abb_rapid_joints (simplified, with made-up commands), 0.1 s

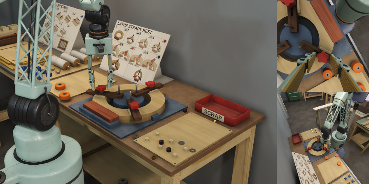R joints 70 10 137 0 33 -31, 187 -423 91, 0 0 -100, 63 78 0, 58. Torso joints 10. Camera -1154 538 827, 67 -60 -43, -67 -74 -1
MoveAbsJ [69.8,10.2,137.2,0.3,32.6,-31.0], v10, fine, tool0;
g_MoveTo 58.4;
Set_torso [10.0];

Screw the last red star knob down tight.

MoveAbsJ [69.8,10.2,137.2,0.3,32.6,-51.0], v10, fine, tool0;
